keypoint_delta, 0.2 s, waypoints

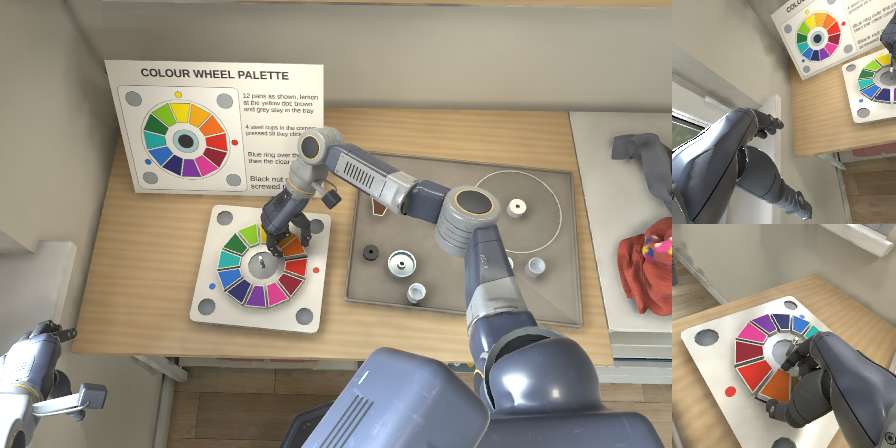R -94 1046 423, 15 94 -31, -91 1 -42, 26, tips 15 18 124, 15 73 126, 6 45 65, -10 43 57, -22 41 52. L -378 795 130, 0 100 0, 33 0 -94, 96, tips 15 12 123, 21 -106 124, 4 -106 125, -13 -107 122, -28 -104 102. Base. Camera 1847, 0 91 41, 100 0 0

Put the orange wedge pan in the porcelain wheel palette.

R502503500484500493511499506t500508499i501493499m500500500r500500500l500500500 L500500500500500500500500500 B500500500
